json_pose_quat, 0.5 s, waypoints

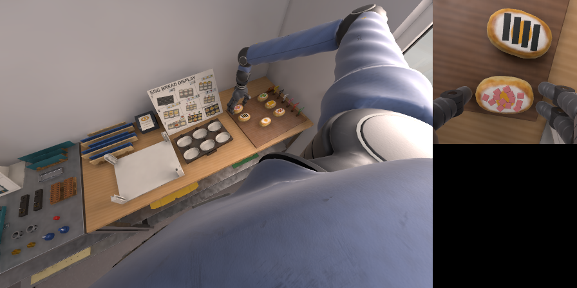R 692 -560 46, -1 0 -100, -11 99 0, 95, tips 0 -59 176, 15 58 178, -15 58 178. Base. Head -31 60. Camera 115 -44 860, 43 -25 -87, -51 -86 0
{"arm": {"position": [0.692, -0.560, 0.046], "rotation": [0.002, 0.056, -0.998, -0.001], "gripper": 0.095, "thumb": [0.000, -0.059, 0.176], "index": [0.015, 0.058, 0.178], "middle": [-0.015, 0.058, 0.178]}, "base": [0.000, 0.000, 0.000], "head": [-0.535, 1.049]}

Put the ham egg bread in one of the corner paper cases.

{"arm": {"position": [0.691, -0.560, 0.043], "rotation": [0.000, 0.056, -0.998, -0.001], "gripper": 0.082, "thumb": [0.000, -0.049, 0.176], "index": [0.015, 0.053, 0.178], "middle": [-0.015, 0.052, 0.178]}}
